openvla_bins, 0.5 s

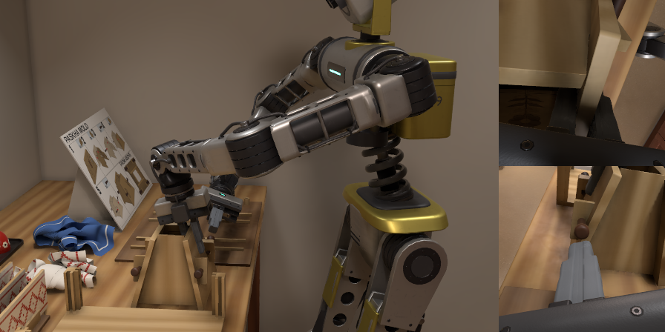R -85 145 1499, -8 50 -86, -93 -34 -11, 0. L -115 177 1360, 25 94 24, 96 -22 -15, 11. Base. Camera 1388, 0 -96 -27

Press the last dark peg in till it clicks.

128 128 128 128 128 128 1 128 129 129 128 127 126 91 128 128 128
